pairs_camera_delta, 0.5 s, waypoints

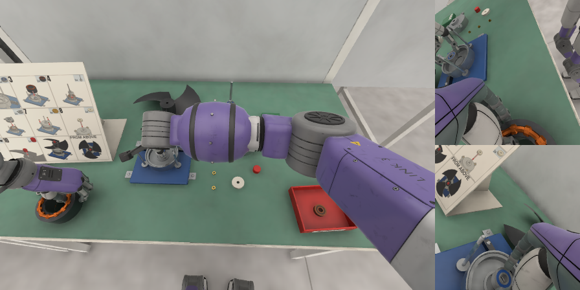R -178 15 574, 0 58 82, -48 -72 50, 16, tips 15 25 124, 15 69 125, 7 44 67, -10 42 59. L -396 148 509, -27 61 75, -90 12 -41, 15, tips 15 -31 124, 20 -62 125, 3 -62 125, -13 -53 119. Base. Head 4 55. Camera 537, 0 -57 -82

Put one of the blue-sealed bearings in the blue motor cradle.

R: position x=+0 y=+8 z=+11 grip=-15 thumb thumb_x=+1 thumb_y=+4 thumb_z=-1 index index_x=+0 index_y=-4 index_z=-1 middle middle_x=+0 middle_y=+0 middle_z=+0 ring ring_x=+0 ring_y=+0 ring_z=+0 | L: position x=+0 y=+0 z=+0 rotation rx=-0.3 ry=-0.3 rz=+0.3 grip=-15 thumb thumb_x=+2 thumb_y=-38 thumb_z=-19 index index_x=+0 index_y=+24 index_z=-10 middle middle_x=+1 middle_y=+9 middle_z=-4 ring ring_x=+1 ring_y=+3 ring_z=-2 | base forward=+0 left=+0 turn_left=+0.0
